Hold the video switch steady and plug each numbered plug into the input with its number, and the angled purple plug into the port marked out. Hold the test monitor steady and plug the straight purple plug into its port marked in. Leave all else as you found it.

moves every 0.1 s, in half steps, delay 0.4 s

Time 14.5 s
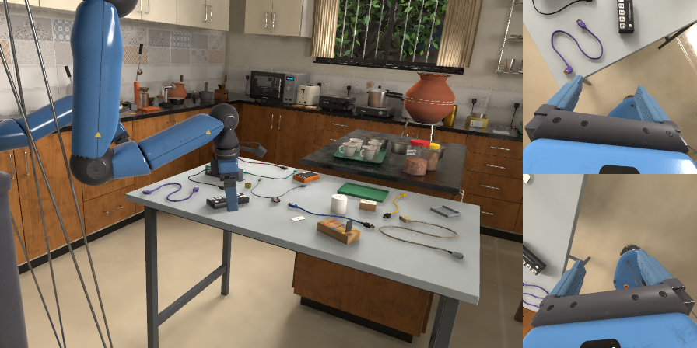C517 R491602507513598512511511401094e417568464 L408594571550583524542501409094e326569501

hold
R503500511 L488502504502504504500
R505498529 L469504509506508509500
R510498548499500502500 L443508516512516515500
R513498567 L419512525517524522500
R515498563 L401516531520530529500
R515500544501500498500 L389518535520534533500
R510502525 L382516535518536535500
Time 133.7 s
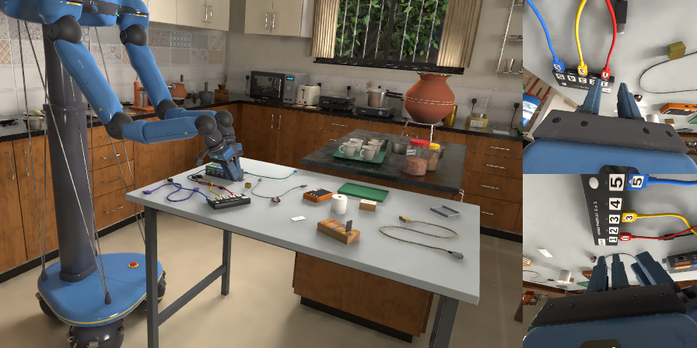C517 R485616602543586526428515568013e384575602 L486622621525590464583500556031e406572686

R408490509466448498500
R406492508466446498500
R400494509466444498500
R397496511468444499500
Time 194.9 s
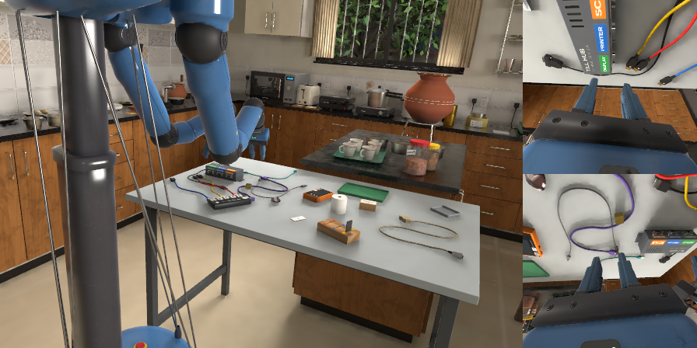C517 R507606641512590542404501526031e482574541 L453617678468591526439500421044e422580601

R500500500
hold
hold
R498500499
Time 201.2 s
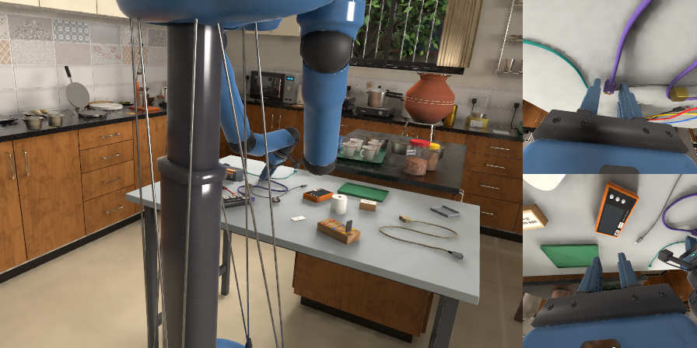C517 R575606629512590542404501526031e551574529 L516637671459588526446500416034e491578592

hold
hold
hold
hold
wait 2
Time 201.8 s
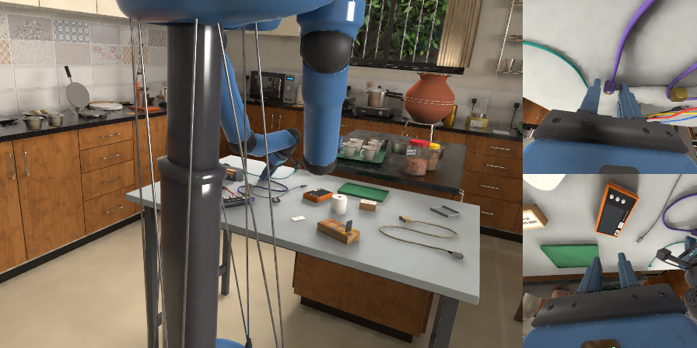C517 R575606629512590542404501526031e551574529 L516637671458587527446500416034e492578592

hold
L504482505
L509466512497506501500
L518462516491520499500
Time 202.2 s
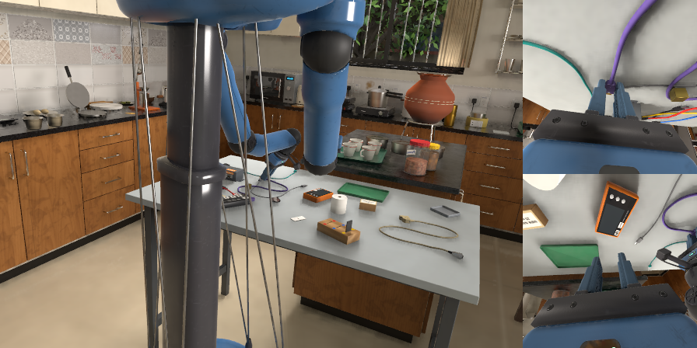C517 R575606629512590542404501526031e551574529 L516637671458587527446500416019e492578592

L526466516485534498500
L531468514480546497500
L536472515478552498500
L536474515480554497500
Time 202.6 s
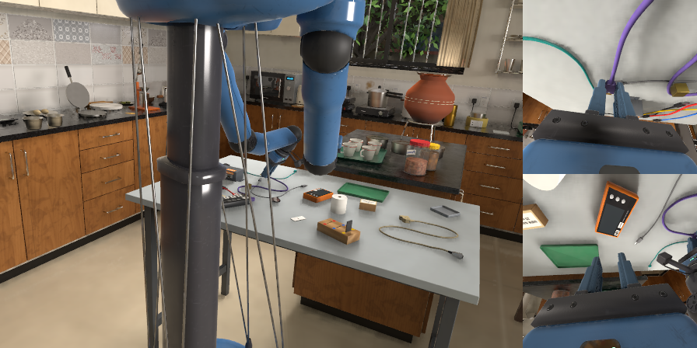C517 R575606629512590542404501526031e551574529 L517633672458587527445499417019e493578593

L537474513482556496500
L539474512484558495500
L538474511486558496500
L537472509489558495500
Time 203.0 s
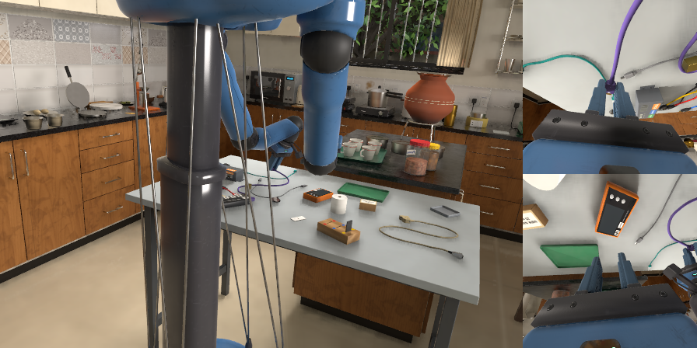C517 R575606629512590542404501526031e551574529 L524626675469591527421490440019e494576596

L539472505490558494500
L538476503491558495500
L538478500493556496500
L540480496494556494500
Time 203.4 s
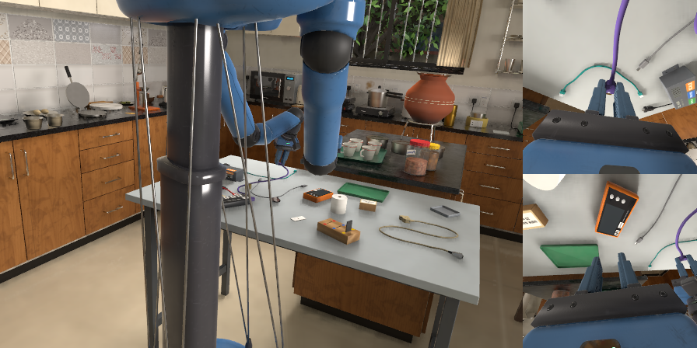C517 R575606629512590542404501526031e551574529 L532621678483595526403488482019e495574599

L537484493495558492500
L536492487495560492500
L536500484497558493500
L531506479496558495500
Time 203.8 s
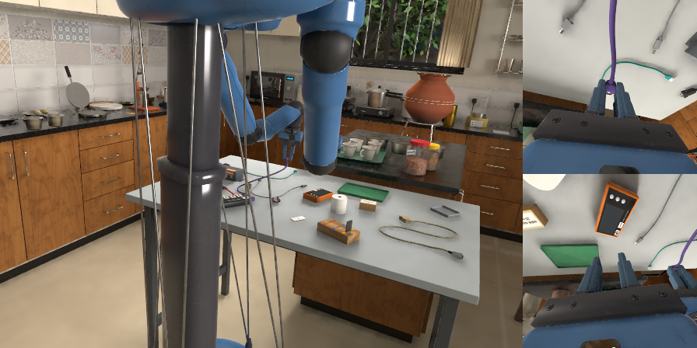C517 R575606629512590542404501526031e551574529 L541615679498597524404492526019e496572601

R500500500500500500497 L528512477495558497500
R501508503 L525518475494558494500
R503518507500500500490 L522522471494560494500
R505526508 L519524469496560495500
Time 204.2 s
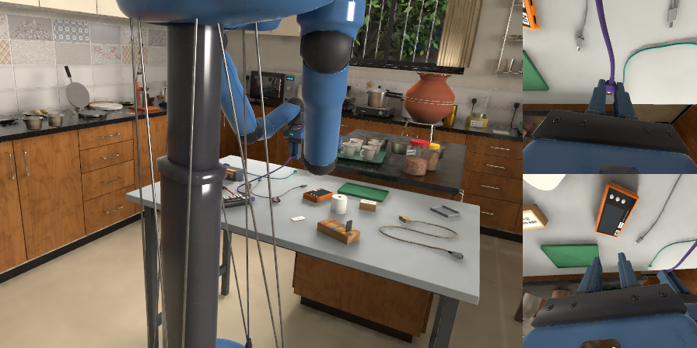C517 R575606629512590542404501526031e551574529 L549613677513597518425497566019e497571602

R506532509500500500483 L518524467496558495500
R505534510 L515524464497558493500
R504534509 L513524463496560491500
R504532505 L513524463496560491500
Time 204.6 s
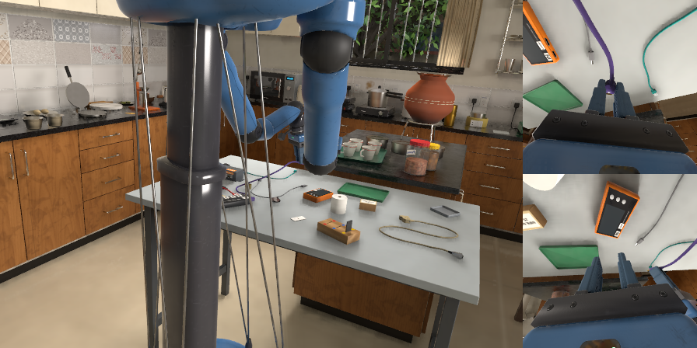C517 R576608630512590542404501526031e551574529 L555617671522597506461503592019e497571602

R502528504 L512522465497558489500
R501526503 L511524462498556487500
R500526500 L510524461498556485500
R501526498 L508520465498552485500
